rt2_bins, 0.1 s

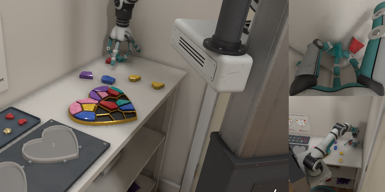R 685 237 20, 1 0 -100, 71 71 0, 35, tips 0 -25 147, 110 -36 131, 14 20 147, -16 21 147, -110 -36 132. Base. Camera -563 519 535, 83 -29 -48, -26 -96 12

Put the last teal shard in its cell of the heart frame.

0 127 128 132 128 128 128 223 128 129 128 127 128 129 128 128 128 128 128 128 130 129 130 128 128 128
